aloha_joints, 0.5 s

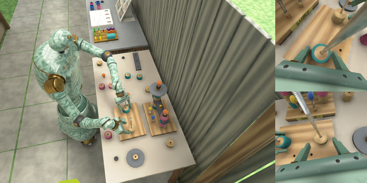R joints 35 20 21 99 77 -117 6, 588 -399 89, 59 25 -77, 39 -92 0, 74. L joints 88 -10 -98 62 76 -47 37, 568 -215 49, 34 -54 -77, -84 -54 0, 74. Torso joints 235. Base. Camera 686 -1022 1309, -2 62 -79, 100 3 0
[1.537, -0.175, -1.719, 1.075, 1.334, -0.824, 0.653, 0.68, 0.619, 0.355, 0.365, 1.725, 1.346, -2.043, 0.104, 0.67, 0.235, 0.000, 0.000, 0.000]

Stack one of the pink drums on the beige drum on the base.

[1.628, 0.009, -1.697, 1.349, 1.313, -0.928, 0.843, 0.71, 0.434, 0.250, 0.336, 2.040, 1.342, -2.120, 0.271, 0.71, 0.235, 0.000, 0.000, 0.000]
